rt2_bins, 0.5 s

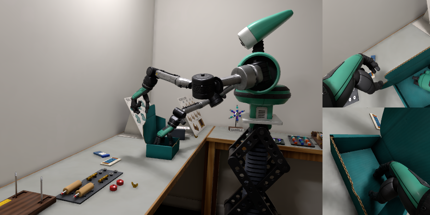R 478 19 820, -7 -8 -99, 85 51 -10, 42, tips 15 18 124, 24 74 125, 7 75 125, -10 40 66, -21 39 60. L 580 153 1050, -17 -12 -98, -98 6 16, 29, tips 15 -24 124, 23 -69 125, 6 -69 125, -10 -40 66, -21 -39 60. Base. Camera 128 1681 1292, 22 -97 -14, -97 -23 5

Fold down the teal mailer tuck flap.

0 128 128 128 128 128 128 115 128 128 128 129 129 127 128 128 128 128 128 128 128 128 128 123 94 130 144 118 125 195 128 124 128 128 130 128 128 131 128 128 128 128 128 128 128 128 128 128
